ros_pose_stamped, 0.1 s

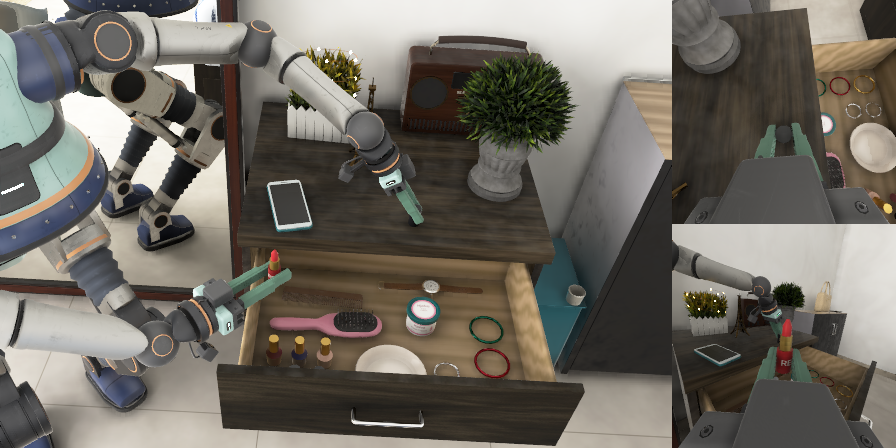R 462 269 761, 3 100 1, 100 -3 0, 20. L 462 630 681, 35 39 -85, 73 -68 -1, 22. Camera 1044 -212 1572, -51 53 -68, 69 72 5
right_pose: {position: {x: 0.4622, y: 0.2689, z: 0.7606}, orientation: {x: -0.504, y: -0.490, z: -0.508, w: 0.497}}
right_gripper: {position: 0.0197}
left_pose: {position: {x: 0.4624, y: 0.6302, z: 0.6810}, orientation: {x: -0.883, y: -0.381, z: -0.249, w: 0.113}}
left_gripper: {position: 0.0216}

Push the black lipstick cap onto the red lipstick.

right_pose: {position: {x: 0.4620, y: 0.2691, z: 0.7606}, orientation: {x: -0.505, y: -0.491, z: -0.508, w: 0.496}}
right_gripper: {position: 0.0098}
left_pose: {position: {x: 0.4623, y: 0.6303, z: 0.6910}, orientation: {x: -0.886, y: -0.374, z: -0.250, w: 0.111}}
left_gripper: {position: 0.0132}
